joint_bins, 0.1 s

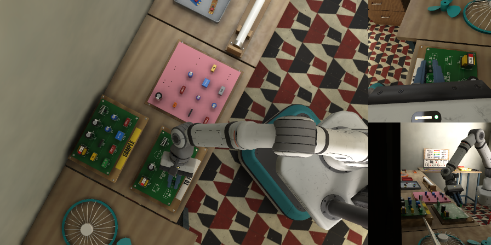R joints -48 41 100 66 53 51, 330 541 67, -45 59 -67, 79 61 0, 13. Torso joints 446. Camera 373 453 1430, 7 -5 -100, -61 -79 0

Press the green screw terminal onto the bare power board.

125 130 130 140 120 124 0 128
